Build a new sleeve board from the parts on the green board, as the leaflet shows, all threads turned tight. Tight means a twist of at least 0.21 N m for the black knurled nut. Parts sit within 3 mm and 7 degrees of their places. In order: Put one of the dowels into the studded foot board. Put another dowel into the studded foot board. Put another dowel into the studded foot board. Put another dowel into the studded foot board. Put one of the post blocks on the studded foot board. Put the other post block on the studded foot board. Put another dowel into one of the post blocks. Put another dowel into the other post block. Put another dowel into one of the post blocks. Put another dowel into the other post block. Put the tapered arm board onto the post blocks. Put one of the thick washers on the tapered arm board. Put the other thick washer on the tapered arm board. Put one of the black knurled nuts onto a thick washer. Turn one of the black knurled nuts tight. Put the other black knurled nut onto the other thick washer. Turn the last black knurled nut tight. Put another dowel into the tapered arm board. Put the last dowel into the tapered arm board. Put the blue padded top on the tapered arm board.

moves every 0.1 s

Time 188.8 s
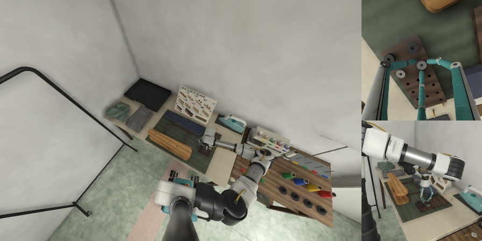C560 R556787350500600500488500599031t500478700i519511700m481511700e623684295

Rt500506500
Rt500506500i495497500m505497500
Rt500501500i499499500m505497500
Rt500503499i496498499m504498499
Rt500507497i491495496m509495496
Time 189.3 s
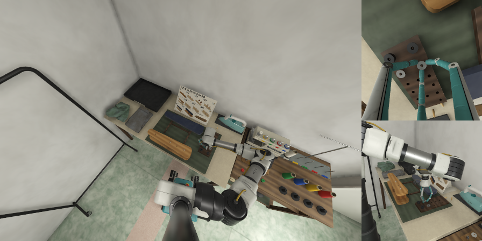C560 R556787350500600500488500599024t500481700i516509700m485509700e623684295

Rt500510497i488494496m510494496
R498497499t500508497i489494496m510494496
R498487500500499500500
R497474500500498500500
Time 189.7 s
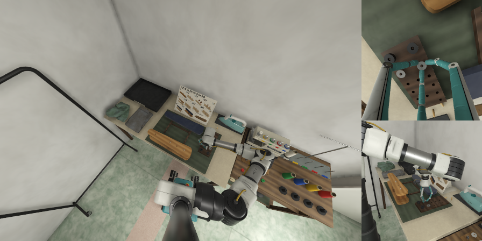C560 R556786350500600500488500599022t500483699i515508699m485509700e623684295

R490458500500493500500t500507498m510493496
R481448499500488500500
R467446499500484500500e493475519
R456450499499482499500
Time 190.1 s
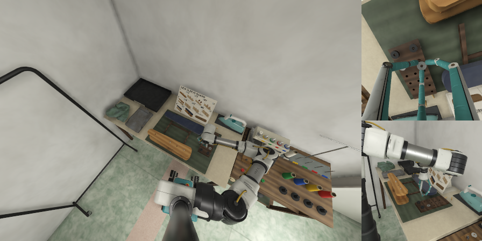C560 R551771351499600501477499597022t500483699i515508699m485509700e623677298

R445457499499481499500
R440463499499481500500
R436470499500481500500i490496497
R434475498500481500500
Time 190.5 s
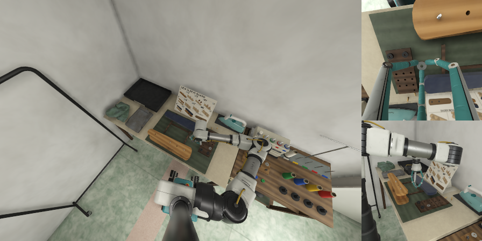C560 R532758350500600500456500590022t500483699i515509699m485509700e613672310

R432480499500481500500e454492536
R431483499500481500500e450491535
R430488499500481500500
R430491498500481500500
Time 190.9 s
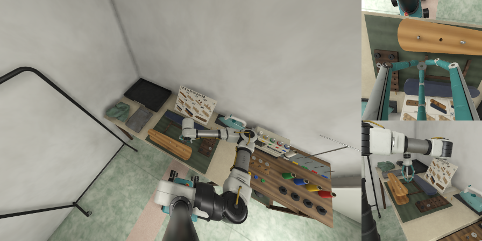C560 R510752350500600500437500578022t500483699i515509699m484509700e596670322

R430495499500481501500
R431499499500481501500
R433506498500482501500
R439513498500483500500
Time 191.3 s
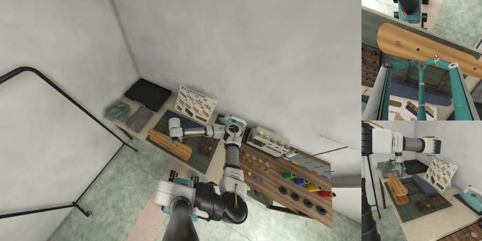C560 R487752349500600500422500562022t500483699i515509699m484509700e576671330

R456521498501488500500
R475524499501493500500
R490518499501497501500i490495497m512494496
hold
